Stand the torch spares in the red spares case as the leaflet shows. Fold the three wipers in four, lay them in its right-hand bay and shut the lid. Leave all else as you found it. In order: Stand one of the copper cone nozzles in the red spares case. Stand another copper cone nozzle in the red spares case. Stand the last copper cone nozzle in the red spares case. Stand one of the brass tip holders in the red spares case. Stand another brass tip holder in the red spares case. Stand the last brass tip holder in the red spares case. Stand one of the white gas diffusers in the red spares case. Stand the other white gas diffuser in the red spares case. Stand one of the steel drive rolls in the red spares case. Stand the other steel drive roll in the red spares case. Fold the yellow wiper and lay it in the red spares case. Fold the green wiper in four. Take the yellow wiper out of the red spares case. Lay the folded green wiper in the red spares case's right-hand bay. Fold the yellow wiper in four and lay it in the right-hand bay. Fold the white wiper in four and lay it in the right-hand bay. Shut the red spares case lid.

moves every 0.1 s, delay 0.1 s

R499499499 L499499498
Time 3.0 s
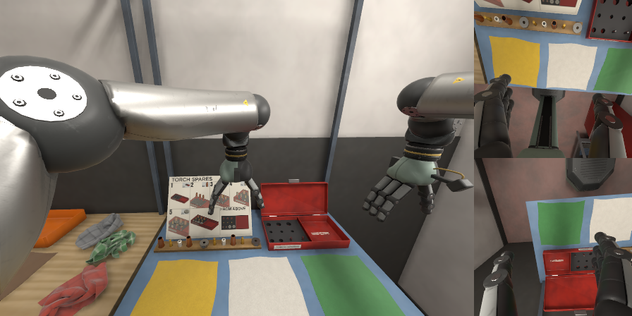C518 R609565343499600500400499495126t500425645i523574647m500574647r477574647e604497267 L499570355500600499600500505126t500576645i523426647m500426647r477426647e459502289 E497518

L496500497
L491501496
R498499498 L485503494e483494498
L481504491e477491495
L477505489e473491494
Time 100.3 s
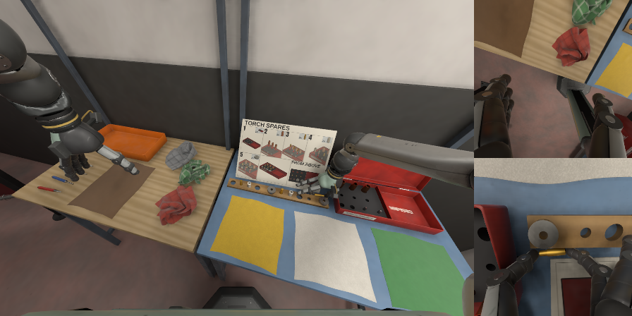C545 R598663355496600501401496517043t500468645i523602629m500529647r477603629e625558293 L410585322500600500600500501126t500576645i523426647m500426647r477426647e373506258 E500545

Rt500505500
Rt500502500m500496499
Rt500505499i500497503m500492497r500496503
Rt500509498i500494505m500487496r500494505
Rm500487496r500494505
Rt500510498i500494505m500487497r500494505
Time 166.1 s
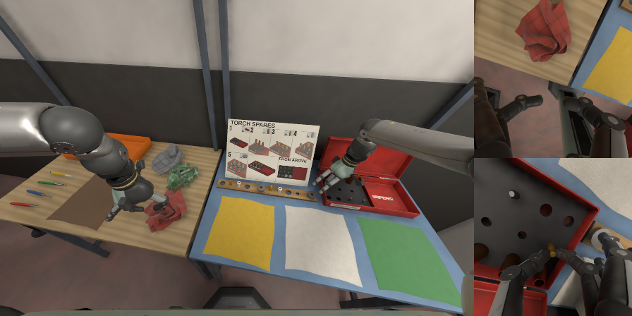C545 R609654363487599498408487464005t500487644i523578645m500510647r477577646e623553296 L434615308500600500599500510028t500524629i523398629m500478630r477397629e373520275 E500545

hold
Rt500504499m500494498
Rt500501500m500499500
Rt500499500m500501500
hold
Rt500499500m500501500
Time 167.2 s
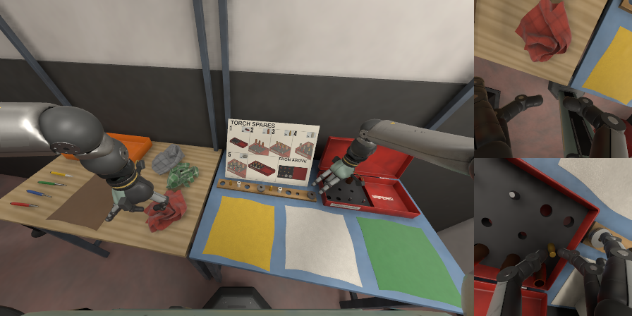C545 R609654363487599498408487464020t500480645i523586641m500518647r477586641e623553296 L434615308500600500599500510028t500524629i523398629m500478630r477397629e373520275 E500545

Ri500515490r500513491
Ri500511492r500512491
Ri500506495
Ri500503497
hold
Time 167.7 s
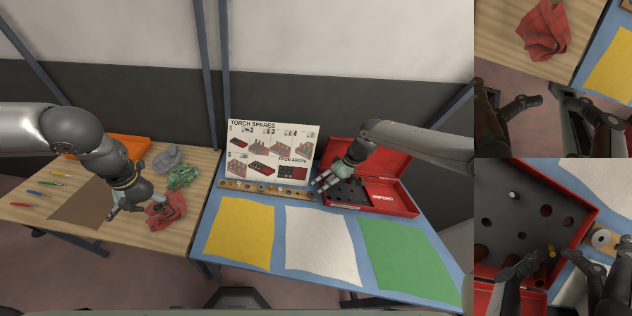C545 R609654363487599498408487464023t500479645i523601630m500519646r477601630e623553296 L434615308500600500599500510028t500524629i523398629m500478630r477397629e373520275 E500545

Rr500501499
Rr500501499
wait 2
R499493499
R499487499
R498480499
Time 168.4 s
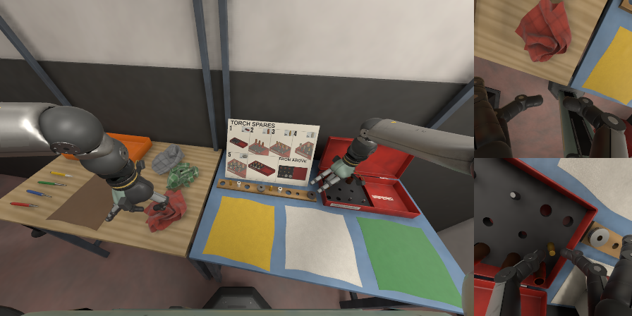C545 R609652363487599498408487464023t500479645i523602629m500519646r477602629e623552295 L434615308500600500599500510028t500524629i523398629m500478630r477397629e372520275 E500545

R494477498500499500500
R481480497500496500500
R468487495499494500500e495490505
R460493494499492499500
R458497494499492499500
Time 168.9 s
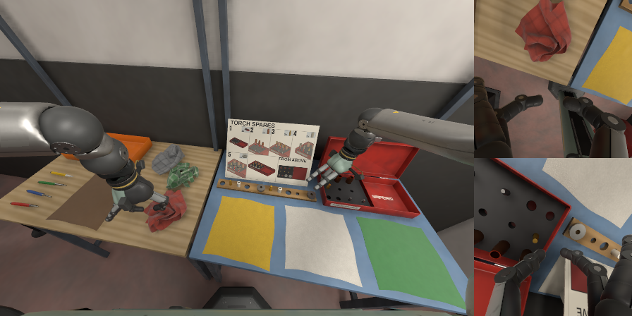C545 R597644362488599497411488456023t500479645i523602629m500519646r477602629e622547296 L434615308500600500599500510028t500524629i523398629m500478630r477397629e372520275 E500545

R457499493499492500500
R456499494499492500500
R457499495499492500500
R457499498499493500500
R457499499499494500500e476497519
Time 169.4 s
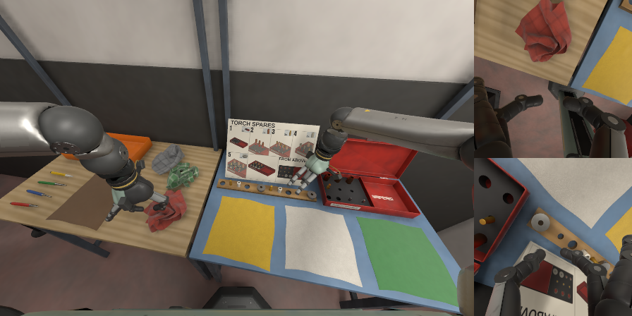C545 R574643359490599493418488444023t500479645i523602629m500519646r477602629e615547303 L434615308500600500599500510028t500524629i523398629m500478630r477397629e373520275 E500545

R456499501500494500500
R456499501501494500500
R457499501500494500500
R458499501500494500500
R462501501500495500500
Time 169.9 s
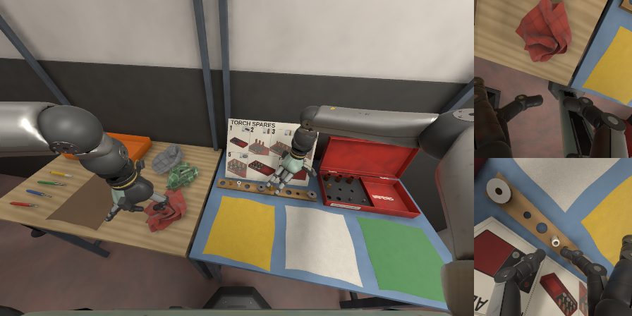C545 R550643360491599492425488435023t500479645i523602629m500519646r477602629e601546312 L434615308500600500599500510028t500524629i523398629m500478630r477397629e373520275 E500545

R470506501500496501500
R479511500
R491513499501499500500
R498511499
R501507499
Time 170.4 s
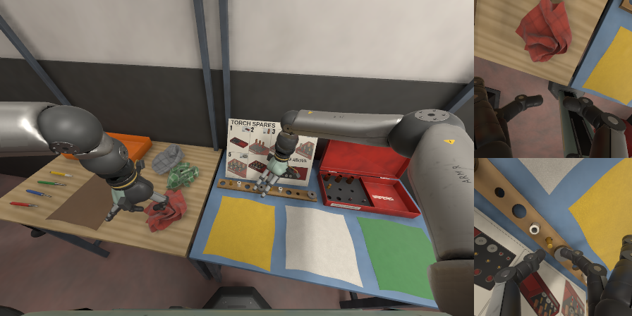C545 R540649360491599492428488432023t500479645i523602629m500519646r477602629e594550316 L434615308500600500599500510028t500524629i523398629m500478630r477397629e373520275 E500545

hold
R501499499
hold
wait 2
R502499499
hold
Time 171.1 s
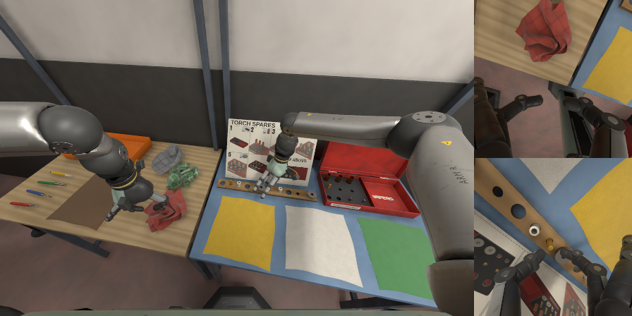C545 R541649360491599492428488432023t500479645i523602629m500519646r477602629e594550316 L434615308500600500599500510028t500524629i523398629m500478630r477397629e373520275 E500545

hold
hold
R501501499
R501504500
R501506500
R500507500 L501499499
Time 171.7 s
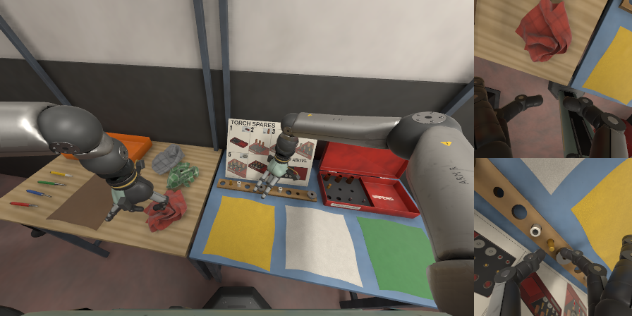C545 R541651361491599492428488432023t500479645i523602629m500519646r477602629e594551316 L434615308500600500599500510028t500524629i523398629m500478630r477397629e373520275 E500545

R500508499
R500508499
R500506498
R500504498
hold
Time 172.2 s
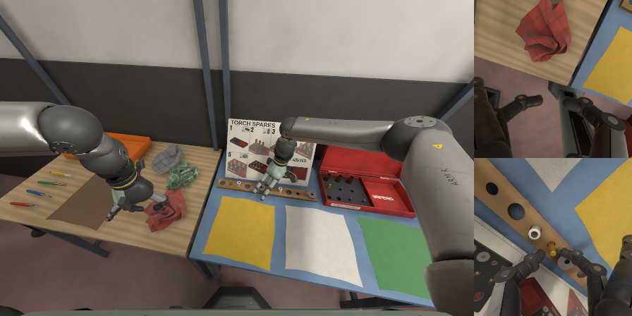C545 R541655361491599492428488432023t500479645i523602629m500519646r477602629e593553316 L434615308500600500599500510028t500524629i523398629m500478630r477397629e373520275 E500545

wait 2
Rt500503500m500498500
Rt500504500m500496500
Rt500504500
Rt500504500m500496500
Rt500504500m500496500
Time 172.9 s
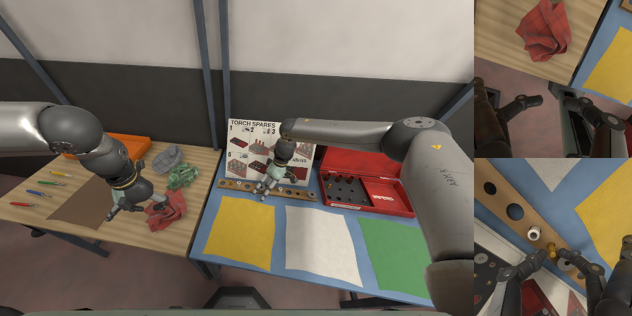C545 R541655361491599492428488432014t500483645i523602629m500515646r477602629e593553316 L434615308500600500599500510028t500524629i523398629m500478630r477397629e373520275 E500545

Rt500504500m500496500
Rt500504500m500496500
Rt500504500m500496500
Rt500504500m500496500
Rt500501499m500498499
Rt500504498i500497503m500493497r500497503
